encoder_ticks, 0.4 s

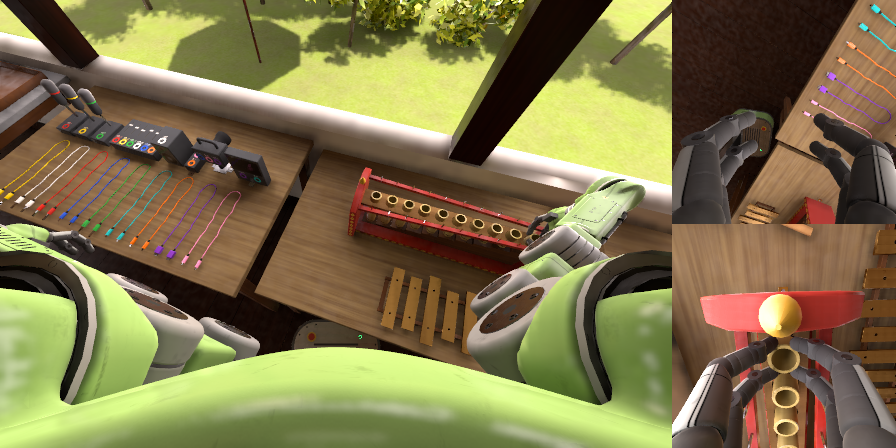R joints 54 35 29 22 147 103 -67, 414 -658 194, 0 -1 -100, -95 33 0, 12, tips 19 -13 146, 18 14 145, -18 14 146, -18 -14 145. L joints 66 -7 88 36 107 163 -131, 260 599 387, 0 0 -100, 99 15 0, 64, tips 18 40 147, 18 -39 146, -18 -39 146, -18 40 146. Torso joints 817. Base. Head 0 63. Camera 96 0 924, 45 0 -89, 0 -100 0
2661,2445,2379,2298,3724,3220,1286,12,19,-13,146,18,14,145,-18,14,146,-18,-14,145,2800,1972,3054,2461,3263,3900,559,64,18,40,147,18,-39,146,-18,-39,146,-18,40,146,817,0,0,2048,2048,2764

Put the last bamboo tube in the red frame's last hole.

2661,2440,2388,2300,3721,3227,1283,15,19,-14,146,18,16,145,-18,16,146,-18,-16,145,2800,1972,3053,2461,3263,3900,559,64,18,41,147,18,-40,147,-18,-40,147,-18,40,147,817,0,0,2048,2048,2764
